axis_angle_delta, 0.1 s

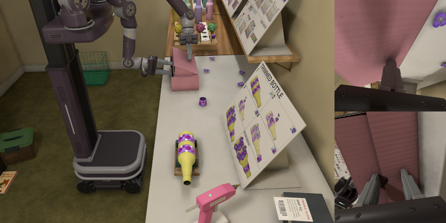R 434 -5 69, 97 5 -23, -23 -2 -97, 46. L 545 12 120, 4 -54 -84, 100 6 1, 0. Base. Camera 529 -1417 777, -7 82 -57, 100 5 -5

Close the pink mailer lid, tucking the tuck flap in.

right position: -0.8 -0.1 0.1; rotation: -0.06 0.99 -0.14 0.3; gripper: 4.6
left position: -1.3 -0.1 -0.7; rotation: 0.01 0.94 -0.35 0.8
base: 0.0 0.0 0.0
